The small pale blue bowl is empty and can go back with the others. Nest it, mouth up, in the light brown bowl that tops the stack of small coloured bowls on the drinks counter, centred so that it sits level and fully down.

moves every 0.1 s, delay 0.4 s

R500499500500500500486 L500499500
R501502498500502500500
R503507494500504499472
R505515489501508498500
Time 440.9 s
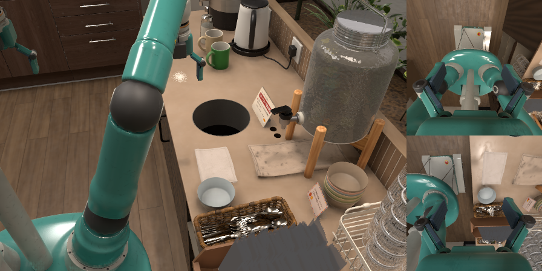C543 R484627439500600500597500522096e471596374 L381622440500600500597500523096e349597385

R507524484501513496474
R508530482500516496500
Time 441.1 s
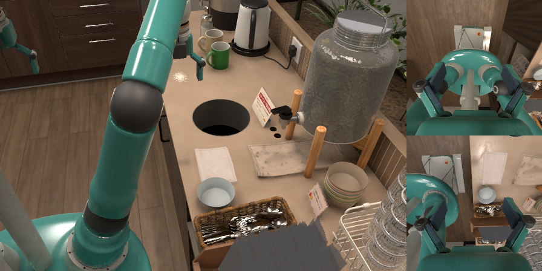C543 R484628439500600500598500521091e471596374 L381622440500600500597500523096e349597385

R508533482500516496478
R508534482500516495500
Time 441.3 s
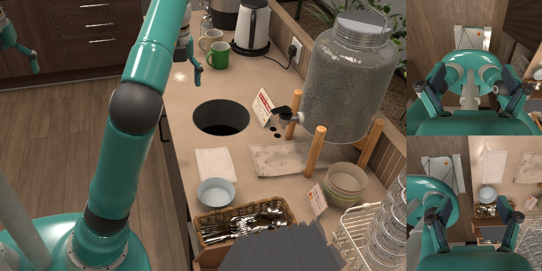C543 R485630438501600500598499518073e471596373 L381622440500600500597500523096e349597385

R507534482500517495478
R507534483499517495500
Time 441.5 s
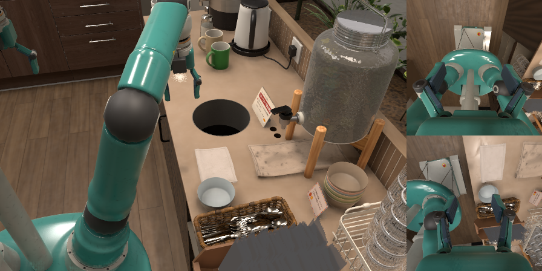C543 R487636434504600500600496508057e470596368 L381622440500600500597500523096e349597385

R507534484499517496500
R507535485499517496500
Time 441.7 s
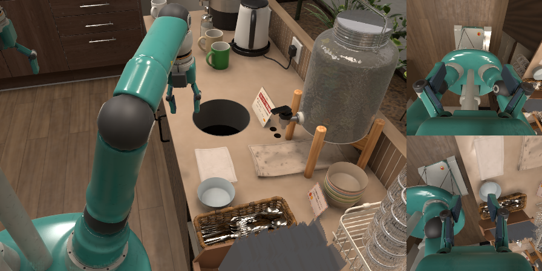C543 R489645430508600499599492493040e467596361 L381622440500600500597500523096e349597385

R507535485499517495500
R507536486498517495500
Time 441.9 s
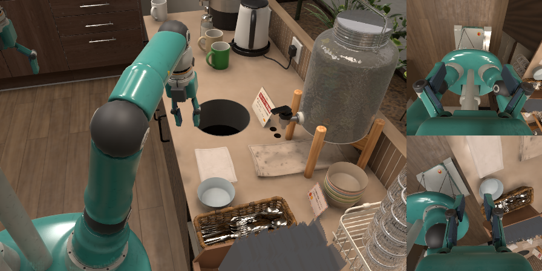C543 R490651427510599498598490483030e466596359 L381622440500600500597500523096e349597385

R506536488498517496500
R506533490498515497500
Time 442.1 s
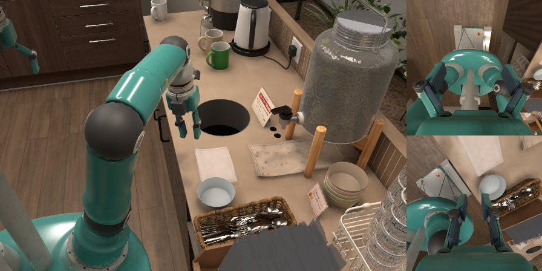C543 R492659424513599496595487471026e464595357 L381622440500600500597500523096e349597385

R505529492498513497500
R504522494498510497500
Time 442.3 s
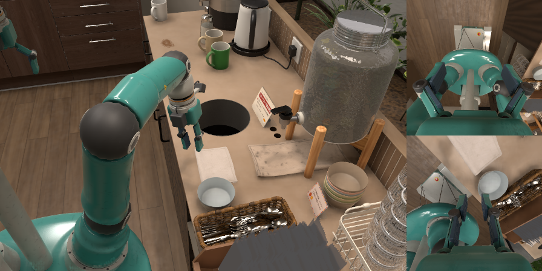C543 R493667420516599493590483459026e463595357 L381622440500600500597500523096e349597385

R503514496499507498500
R502507498
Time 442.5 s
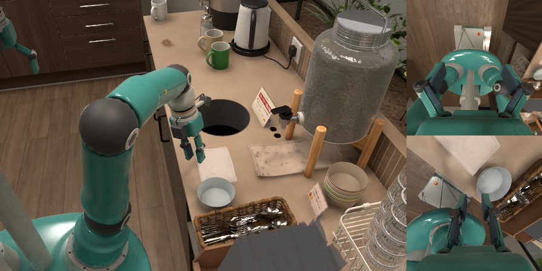C543 R494675418517598489583480449026e462594359 L381622440500600500597500523096e349597385

R501502499500501500500
R500499500
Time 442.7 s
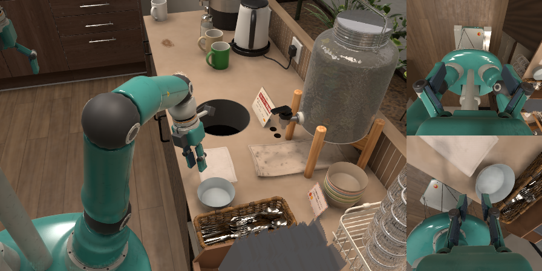C543 R495681416518597486578477442026e462594362 L381622440500600500597500523096e349597385

hold
hold
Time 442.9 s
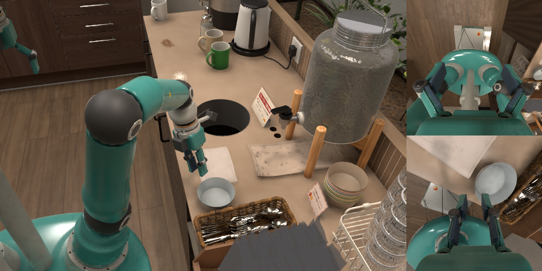C543 R496684416519597485575476438026e463594364 L381622440500600500597500523096e349597385

hold
hold
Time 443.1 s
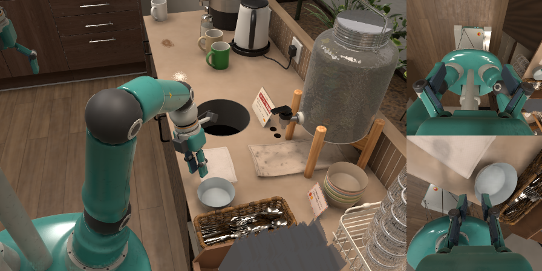C543 R496684416518597485575476438026e463594365 L381622440500600500597500523096e349597385

R500498500
hold
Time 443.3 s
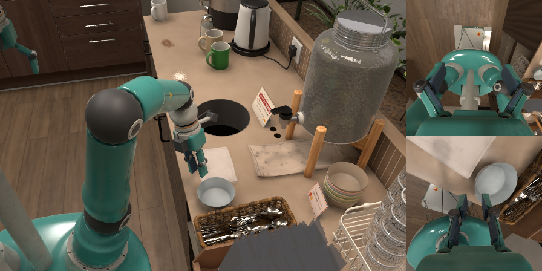C543 R496684416518597485575476438026e463594365 L381622440500600500597500523096e349597385

R500498500
hold
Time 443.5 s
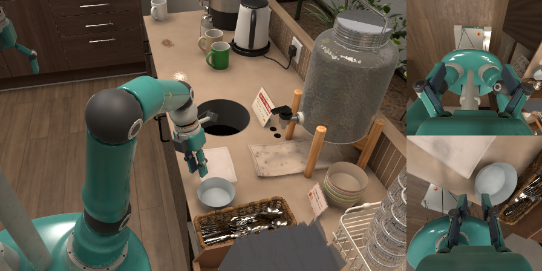C543 R496684416518597485575476438026e463594365 L381622440500600500597500523096e349597385

hold
R502504498
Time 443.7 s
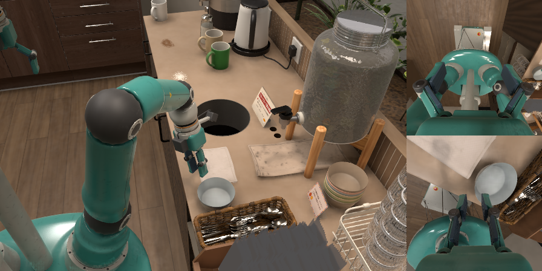C543 R496684416518597485575476438026e463594365 L381622440500600500597500523096e349597385

R504510496
R505515496
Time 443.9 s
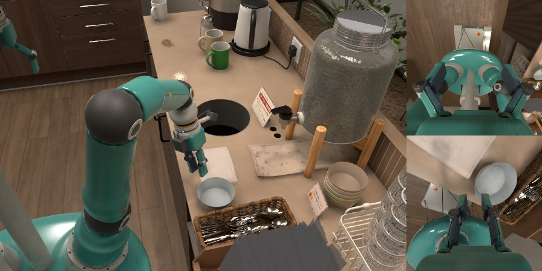C543 R496684416518597485575476438026e463594365 L381622440500600500597500523096e349597385

R504517496
R503515496
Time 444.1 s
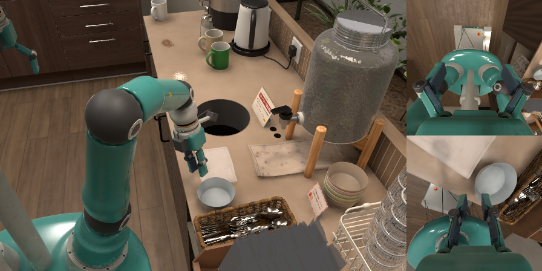C543 R496684416518597485575476438026e463594365 L381622440500600500597500523096e349597385

R503512497
R502508498
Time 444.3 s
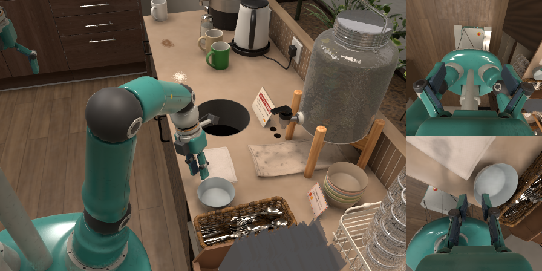C543 R497688415518597485575476438026e463594367 L381622440500600500597500523096e349597385

R501505499
hold
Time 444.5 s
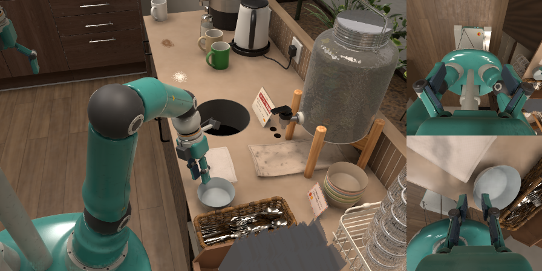C543 R498691414518597485575476438026e464594369 L381622440500600500597500523096e349597385

hold
R500499500500500500474
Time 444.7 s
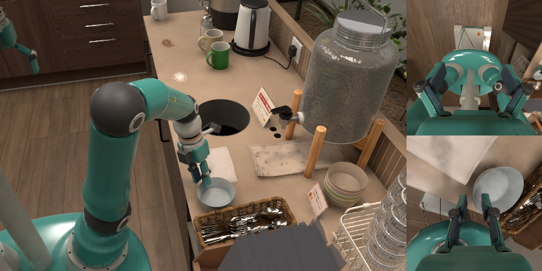C543 R499693414518597485575476438026e464594369 L381622440500600500597500523096e349597385

hold
hold
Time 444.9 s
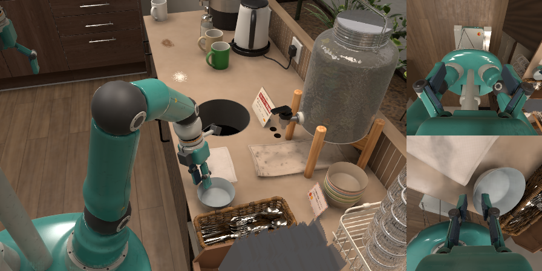C543 R499694414518597485575476438026e464594370 L381622440500600500597500523096e349597385

hold
hold
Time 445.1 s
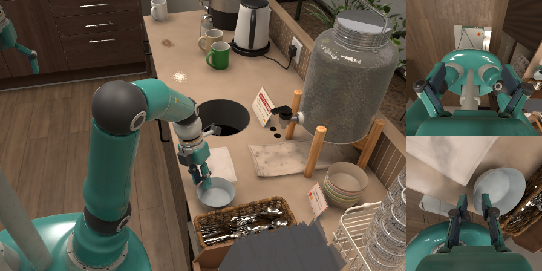C543 R499694414518597485575476438026e464594370 L381622440500600500597500523096e349597385

hold
hold
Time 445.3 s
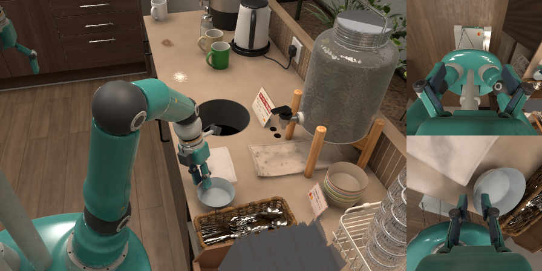C543 R499694414518597485575476438017e464594370 L381622440500600500597500523096e349597385

hold
hold
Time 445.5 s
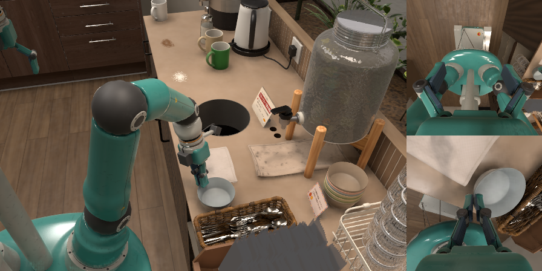C543 R499694414518597485575476438002e464594370 L381622440500600500597500523096e349597385

hold
R500492499500499500500
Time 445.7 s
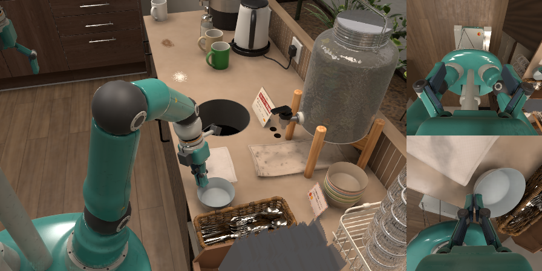C543 R499694414518597485575476438002e464594370 L381622440500600500597500523096e349597385

R501483498500497500500
R506471497500494500500
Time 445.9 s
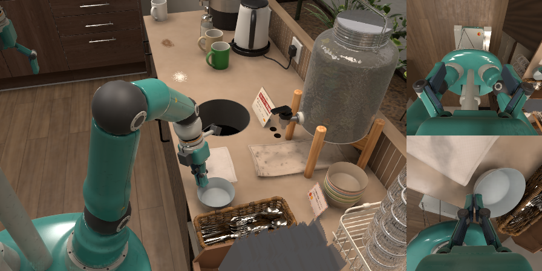C543 R499694414518597485575476438002e464594370 L381622440500600500597500523096e349597385

R513462496500491500500
R524460495500489500500
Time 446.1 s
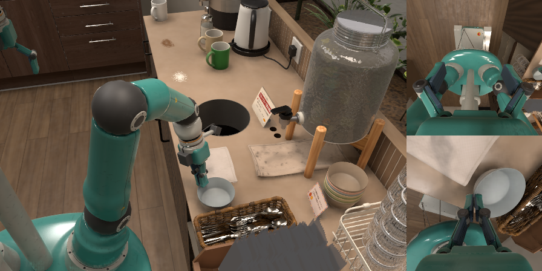C543 R499694414518597485575476438002e464594370 L381622440500600500597500523096e349597385

R533462495500489499500
R540468494499489499500
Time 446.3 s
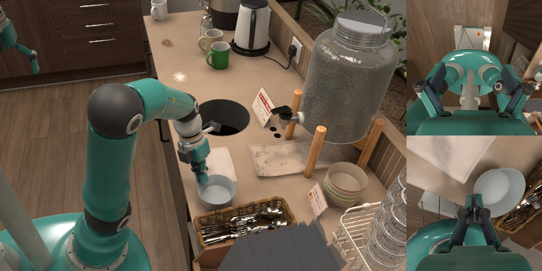C543 R499690413519597485577476441002e463593368 L381622440500600500597500523096e349597385

R545473494499488499500
R548479494499488500500
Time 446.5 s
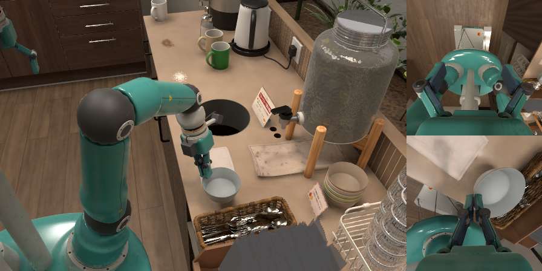C543 R503681412520597487581477446002e460593364 L381622440500600500597500523096e349597385

R549483494500488499500
R550486494500488499500
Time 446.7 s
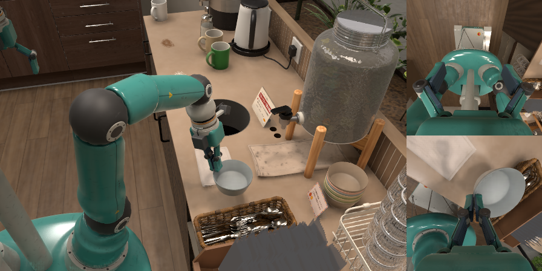C543 R513672411521597489586476455002e457593365 L381622440500600500597500523096e349597385

R551488494500488499500
R552492494499488499500
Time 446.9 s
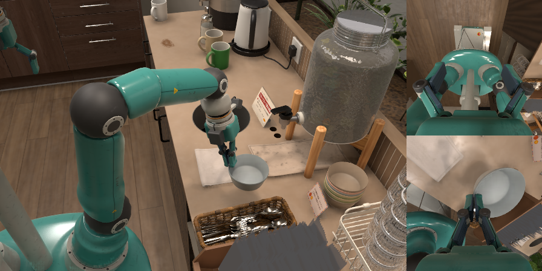C543 R520668410522597490589476461002e457592367 L381622440500600500597500523096e349597385

R552494495499488499500
R552496496500488499500
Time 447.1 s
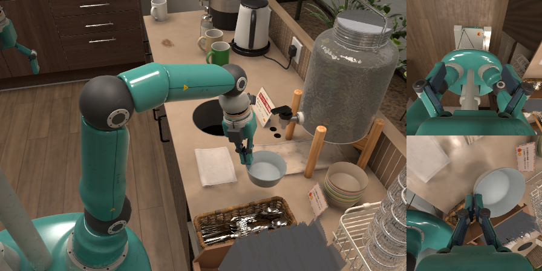C543 R533665409522597493593477470002e461593375 L381622440500600500597500523096e349597385

R552497497500488499500
R552499498500488499500
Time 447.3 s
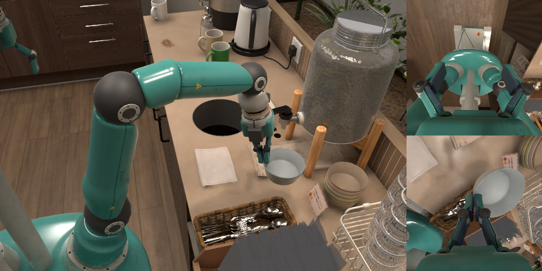C543 R544663407523597495595476479002e467594379 L381622440500600500597500523096e349597385

R551501499500489499500
R546503501500490499500
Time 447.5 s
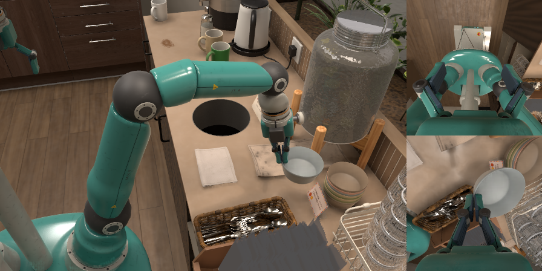C543 R553662407523597496596476485002e471596381 L381622440500600500597500523096e349597385

R539504502500491499500
R528503502500494499500
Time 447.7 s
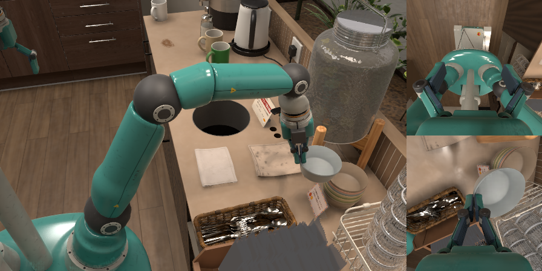C543 R564662406524597498597476493002e479600384 L381622440500600500597500523096e349597385

R518502502500496499500
R509500501
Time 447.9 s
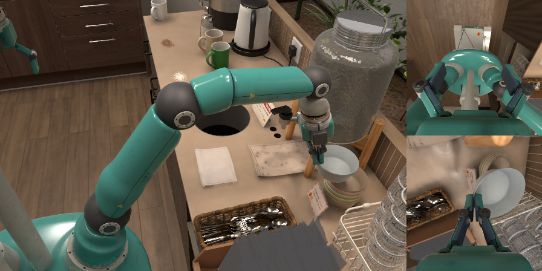C543 R577662406524597501597476503002e493608387 L381622440500600500597500523096e349597385

hold
hold
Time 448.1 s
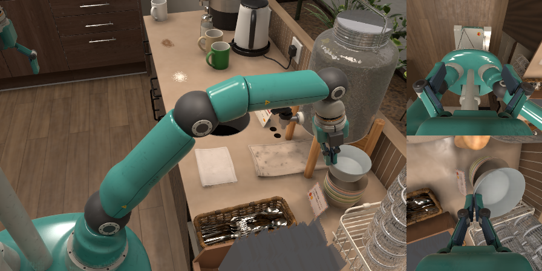C543 R582663406524597502597476507002e497612388 L381622440500600500597500523096e349597385

hold
R498504500
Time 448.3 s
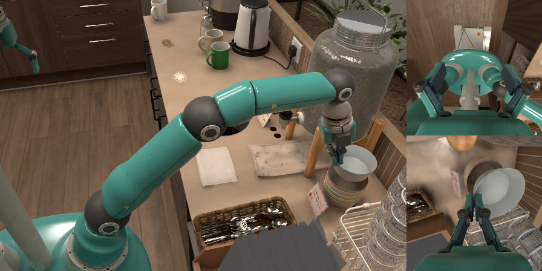C543 R585664407524597502597476510002e501615389 L381622440500600500597500523096e349597385

R497511501
R498516501
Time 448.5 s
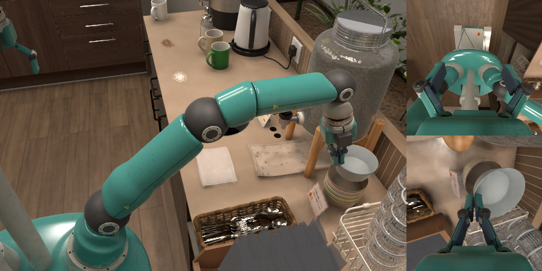C543 R585664407524597502596476509002e502616389 L381622440500600500597500523096e349597385

R499519500
R499518500
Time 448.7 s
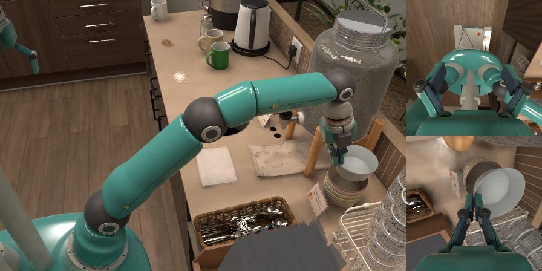C543 R585665407525597502596475509002e501616389 L381622440500600500597500523096e349597385

R499515500
R500512500
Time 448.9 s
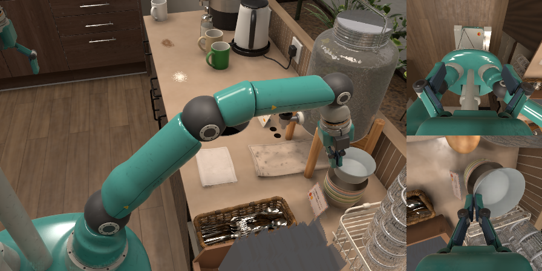C543 R585667407524597502596475509002e501615389 L381622440500600500597500523096e349597385

R500510500
R500507499
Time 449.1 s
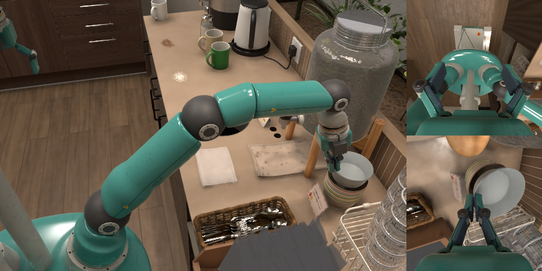C543 R584672407524597502597476509002e500615389 L381622440500600500597500523096e349597385

R500503499
hold
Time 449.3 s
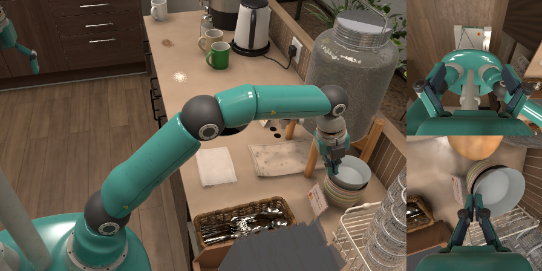C543 R584676407524597502596475509002e500615389 L381622440500600500597500523096e349597385

R500499500
hold
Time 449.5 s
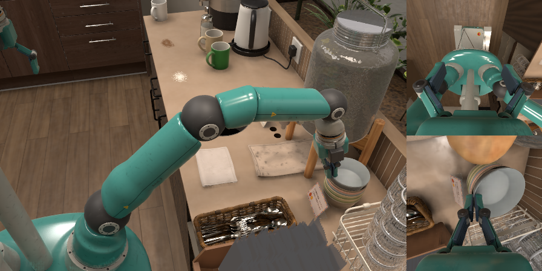C543 R584677407524597502596475509002e501615389 L381622440500600500597500523096e349597385

hold
R500499500500500500514
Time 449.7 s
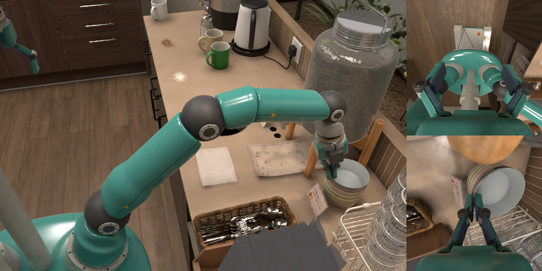C543 R584678407524597502596475509002e501615389 L381622440500600500597500523096e349597385

hold
hold
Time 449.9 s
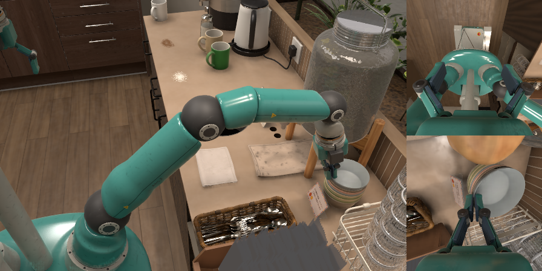C543 R584678407524597502596475509002e501615389 L381622440500600500597500523096e349597385

hold
hold
